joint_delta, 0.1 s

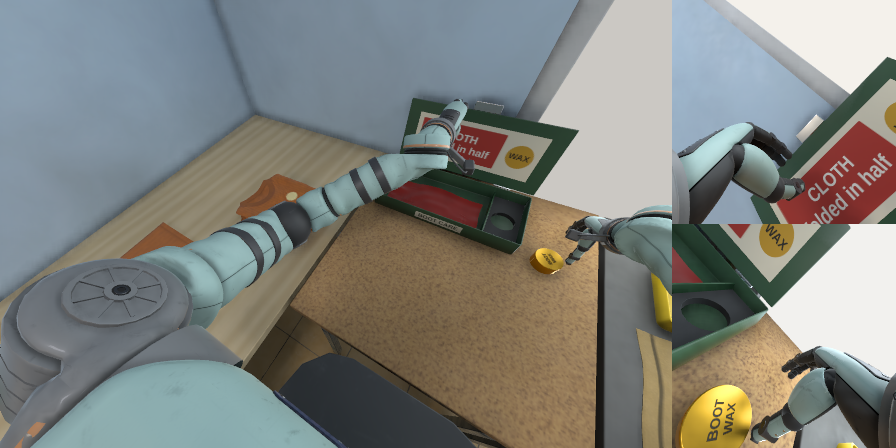R joints 55 44 -41 80 58 -75 63, 642 -235 35, 0 0 -100, 100 -2 0, 72, tips 12 -3 105, 18 82 106, 3 82 105. L joints 57 22 -31 85 0 -62 73, 719 91 208, 71 -2 -70, -70 1 -71, 28, tips 13 -19 105, 17 -60 106, 4 -60 105. Torso joints 214. Base. Camera 146 41 548, 48 36 -80, 51 -86 -8

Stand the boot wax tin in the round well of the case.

R501511506535515465524501t500500500i500500500m500500500 L500500500500500500500501t500500500 B500500500
